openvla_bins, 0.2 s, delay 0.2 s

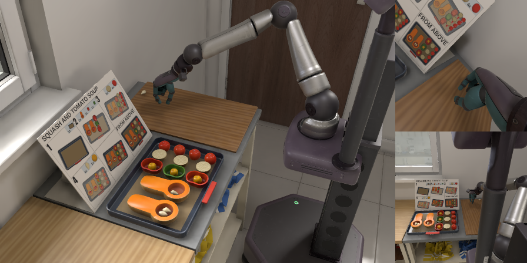R -134 -121 1720, -2 78 62, -100 -7 5, 7, tips 15 31 125, 16 63 126, 6 44 74, -10 40 66, -21 39 59. Base. Camera 1080, 1 -78 -63

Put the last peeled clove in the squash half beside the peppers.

106 105 156 126 152 148 20 128 128 128 128 128 128 128 128 128 128 128 128 128 128 128 128 128 128
